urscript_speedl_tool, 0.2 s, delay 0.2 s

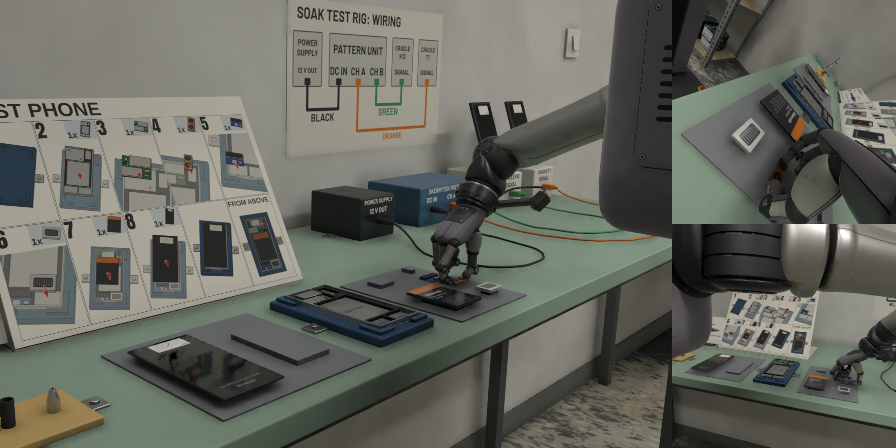R 184 304 1042, 0 100 0, -73 0 -69, 15, tips 14 20 91, 15 57 92, 5 38 54, -8 35 48. Base. Camera 310, 0 21 98, 100 -2 0

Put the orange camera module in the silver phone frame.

speedl(in_tool([-0.024, 0.081, -0.012, -0.15, 0.14, 0.57]), a=5)
rq_move(254)
set_thumb([0.000, 0.000, 0.000])
set_index([0.000, 0.000, 0.000])
set_middle([0.000, 0.000, 0.000])
set_ring([0.000, 0.005, -0.003])
set_base([0.000, 0.000, 0.00])
